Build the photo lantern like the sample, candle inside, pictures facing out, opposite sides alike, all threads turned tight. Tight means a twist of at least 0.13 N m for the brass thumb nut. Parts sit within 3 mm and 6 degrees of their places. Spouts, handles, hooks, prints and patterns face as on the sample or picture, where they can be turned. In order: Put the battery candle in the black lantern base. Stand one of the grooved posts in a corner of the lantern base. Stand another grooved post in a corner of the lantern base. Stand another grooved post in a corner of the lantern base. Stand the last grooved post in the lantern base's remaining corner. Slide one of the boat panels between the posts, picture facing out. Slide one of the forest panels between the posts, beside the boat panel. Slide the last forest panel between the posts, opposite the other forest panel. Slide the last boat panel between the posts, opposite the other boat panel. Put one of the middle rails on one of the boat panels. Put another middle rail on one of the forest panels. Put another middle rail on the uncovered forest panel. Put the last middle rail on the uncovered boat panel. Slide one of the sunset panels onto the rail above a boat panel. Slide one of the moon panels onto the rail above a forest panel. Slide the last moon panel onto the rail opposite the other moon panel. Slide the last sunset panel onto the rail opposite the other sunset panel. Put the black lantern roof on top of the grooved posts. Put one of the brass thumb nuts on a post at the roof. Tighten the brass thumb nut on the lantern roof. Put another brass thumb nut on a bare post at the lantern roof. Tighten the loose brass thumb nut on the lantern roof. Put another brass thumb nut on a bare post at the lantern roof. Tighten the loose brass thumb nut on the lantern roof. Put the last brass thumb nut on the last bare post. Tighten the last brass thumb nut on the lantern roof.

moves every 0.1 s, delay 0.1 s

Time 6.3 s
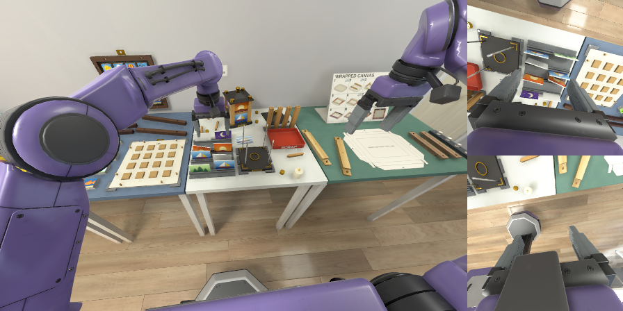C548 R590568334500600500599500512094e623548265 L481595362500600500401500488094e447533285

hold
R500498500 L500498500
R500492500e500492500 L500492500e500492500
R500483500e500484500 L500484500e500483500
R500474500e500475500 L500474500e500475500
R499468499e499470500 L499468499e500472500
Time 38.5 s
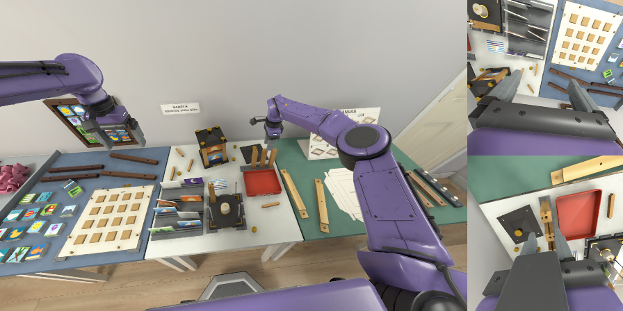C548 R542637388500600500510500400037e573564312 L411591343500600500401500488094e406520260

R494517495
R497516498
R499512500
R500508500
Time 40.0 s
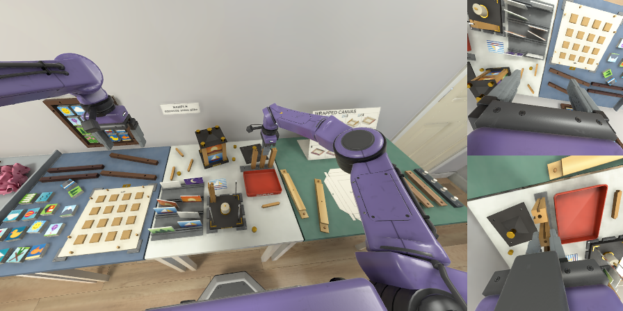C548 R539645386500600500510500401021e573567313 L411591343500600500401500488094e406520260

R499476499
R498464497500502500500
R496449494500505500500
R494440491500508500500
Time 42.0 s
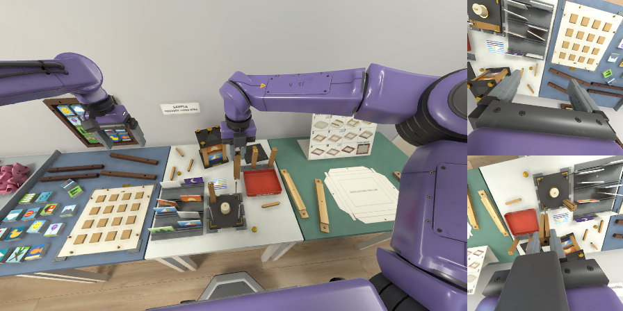C548 R503599336500600500401500489021e576531297 L411591343500600500401500488094e406520260

hold
hold
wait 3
R500501500
R500503499
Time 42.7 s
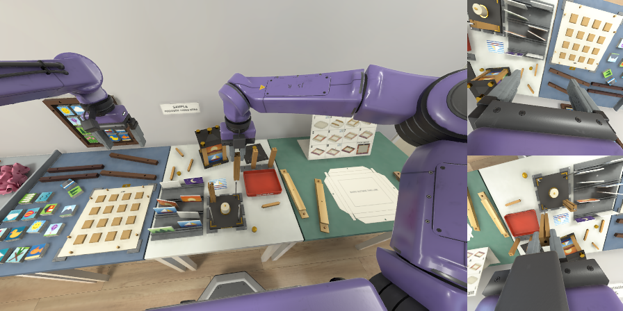C548 R502600336500600500401500490021e576531297 L411591343500600500401500488094e406520260

R500505499500501500500
R500506499
R500507500
R500507500
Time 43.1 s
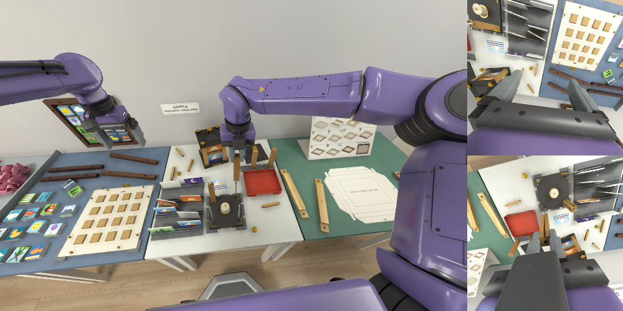C548 R502601336500600500400500490021e576532297 L411591343500600500401500488094e406520260

R500507499
R500507499
R500507499
R500507500
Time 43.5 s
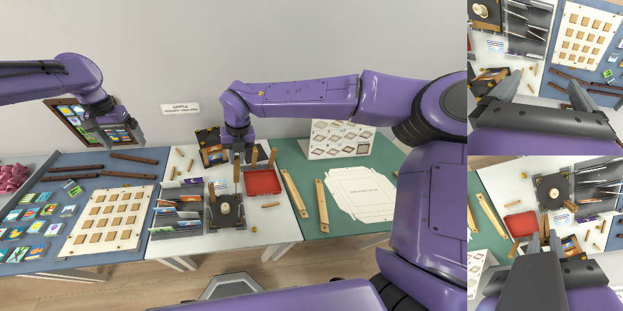C548 R502603336500600500400500491021e576532298 L411591343500600500401500488094e406520260

R500507500
R500506500
hold
hold
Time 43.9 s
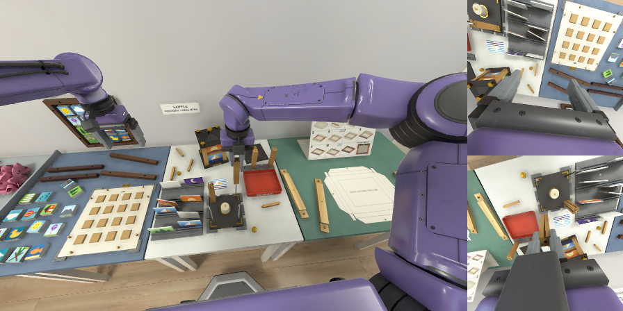C548 R502606336500600500400500490021e576533299 L411591343500600500401500488094e406520260

hold
R500505500
R500511500
R500524500
R500535500499500500500
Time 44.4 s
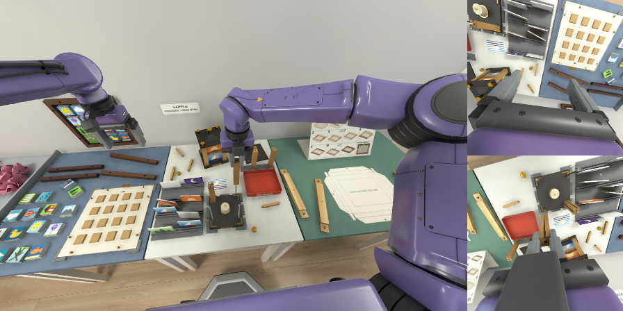C548 R502608336500600500400500490021e576534299 L411591343500600500401500488094e406520260

R500543500
R500546500499500501500
R500547500
R500547500
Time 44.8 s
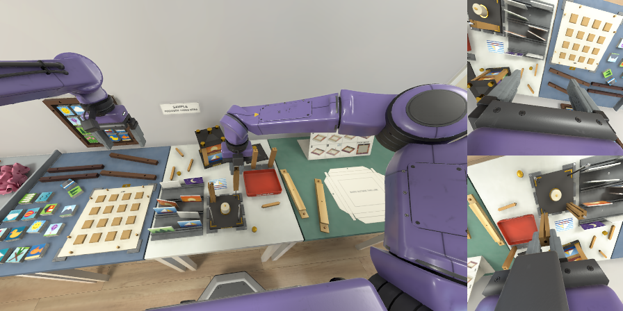C548 R502621336500600499400500490021e575539303 L411591343500600500401500488094e406520260

R500542500499500500500
R500536500
R500527500499500500500e494510506
R500519499499500500500
